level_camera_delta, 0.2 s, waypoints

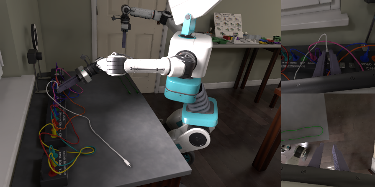R -88 448 1585, 0 100 1, -5 -1 100, 30. L -382 549 997, -78 47 -42, -48 1 88, 10. Base. Camera 1370, 4 47 88, 100 -9 0

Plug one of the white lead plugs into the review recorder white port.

R500500500 L494517501500500500490 B500500500
